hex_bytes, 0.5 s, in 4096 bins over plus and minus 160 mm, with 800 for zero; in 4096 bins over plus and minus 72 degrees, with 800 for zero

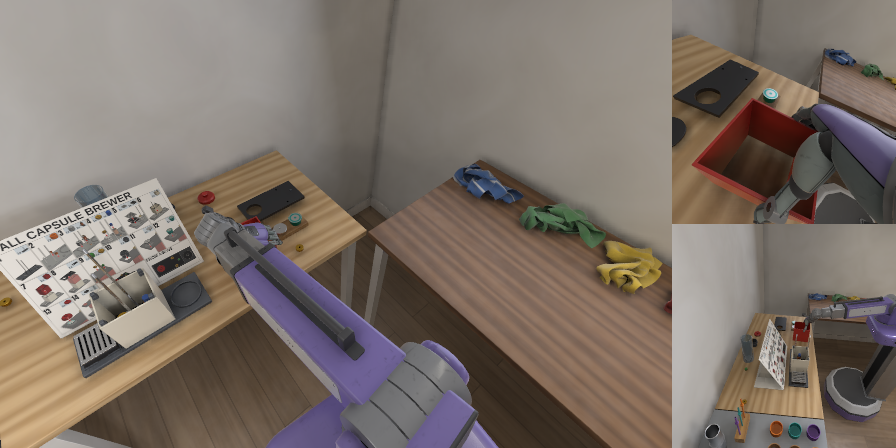R -251 773 599, -24 95 19, 82 10 56, 93, tips 12 -22 116, 21 111 114, 4 109 121, -12 120 110, -29 116 87. Base. Camera 894, 0 75 66, 100 0 0

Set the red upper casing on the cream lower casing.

9324DB4998837D366300C80684E80A7FE7C68117FE7E78038007F28067FE804801800800800
